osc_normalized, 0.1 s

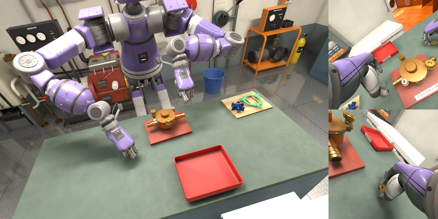R 497 -182 16, 0 0 -100, 88 47 0, 15, tips 16 31 124, 24 62 125, 6 62 125, -10 43 56. L 406 96 142, 0 0 -100, -100 2 0, 16, tips 17 -25 106, 17 -68 108, 6 -44 75, -10 -40 66. Base. Camera 952 -94 607, -74 14 -66, 28 95 -12

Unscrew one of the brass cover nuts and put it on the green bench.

[0.000, 0.000, 0.000, 0.000, 0.000, 0.000, 0.99, 0.000, 0.000, 0.000, 0.000, 0.000, 0.000, 0.000, 0.000, 0.000, 0.000, 0.000, 0.000, -0.027, -0.050, -0.002, 0.000, 0.006, 0.105, 0.67, 0.000, 0.000, 0.000, 0.000, 0.000, 0.000, 0.000, 0.000, 0.000, 0.000, 0.000, 0.000, 0.000, 0.000, 0.000]
